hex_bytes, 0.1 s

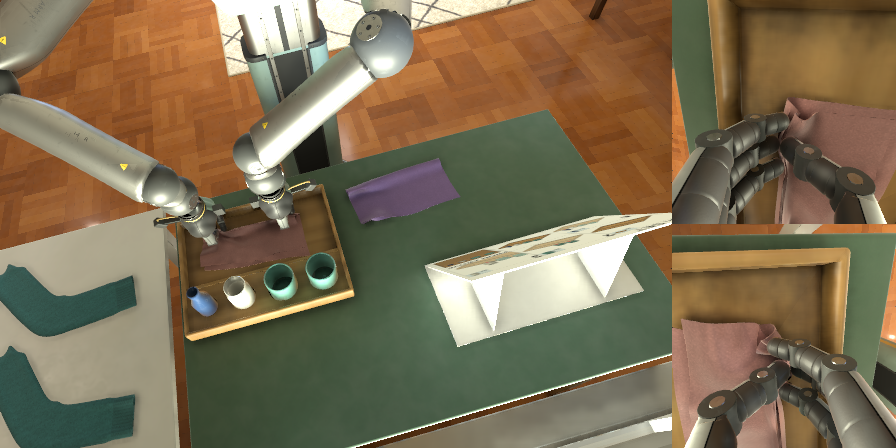R -386 895 508, -6 98 21, -25 -21 94, 0, tips 0 -4 144, 23 -4 144, 0 13 147, -23 1 145. L -216 894 544, -5 98 20, 24 20 -95, 0, tips 0 6 143, 23 -5 145, 0 -11 147, -23 -6 146. Base. Camera 933, -8 87 49, 100 9 0

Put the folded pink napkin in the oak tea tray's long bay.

7FE7F57FE800800800FFF8007F180B80080F8078008008008008148098008057FE800800800FEE8008008008007F2800800800800800800800800800800
